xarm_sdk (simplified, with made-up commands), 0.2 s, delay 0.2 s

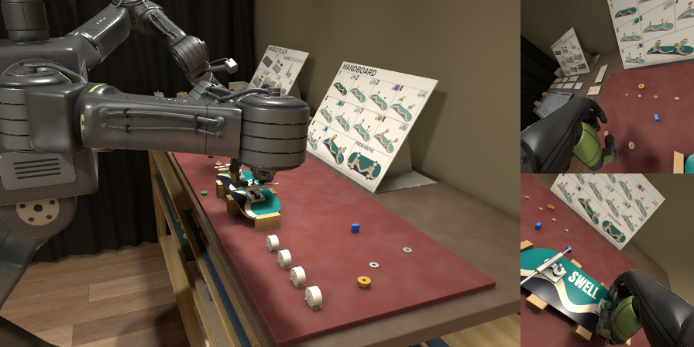R 405 -51 66, -1 0 -100, 100 6 -1, 12, tips 18 27 107, 17 66 108, 7 43 71, -10 41 62, -21 40 56. L 413 252 131, 0 0 -100, -69 -72 0, 12, tips 18 -28 107, 18 -66 108, 6 -43 74, -10 -41 66, -21 -39 59. Base. Camera 136 -851 425, 31 88 -36, 94 -34 -1
right.set_servo_cartesian([405.1, -51.1, 66.1, -179.6, -0.2, 93.3])
right.set_gripper_position(109)
right.move_thumb(17.6, 27.1, 107.2)
right.move_index(17.4, 65.5, 108.3)
right.move_middle(6.8, 43.2, 70.9)
right.move_ring(-9.7, 41.3, 62.3)
right.move_little(-21.4, 40.0, 56.4)
left.set_servo_cartesian([412.9, 251.9, 131.3, 180.0, -0.2, -43.6])
left.set_gripper_position(107)
left.move_thumb(17.6, -27.8, 106.5)
left.move_index(17.9, -66.4, 108.0)
left.move_middle(6.0, -43.5, 74.2)
left.move_ring(-9.6, -40.6, 66.4)
left.move_little(-21.0, -39.1, 59.5)
base.move(0.0, 0.0, 0.0)

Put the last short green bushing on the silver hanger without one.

right.set_servo_cartesian([406.0, -52.1, 86.4, -179.6, -0.2, 93.3])
right.set_gripper_position(115)
right.move_thumb(17.6, 27.8, 106.9)
right.move_index(17.4, 66.1, 108.3)
right.move_middle(6.8, 43.9, 73.6)
right.move_ring(-9.7, 41.3, 64.7)
right.move_little(-21.3, 40.1, 58.0)
left.set_servo_cartesian([410.8, 248.3, 130.2, 180.0, -0.2, -43.6])
left.move_thumb(17.5, -27.7, 106.5)
left.move_middle(6.5, -43.9, 74.1)
left.move_ring(-9.6, -40.6, 66.5)
left.move_little(-21.6, -38.8, 59.5)
base.move(0.1, 0.0, 0.0)
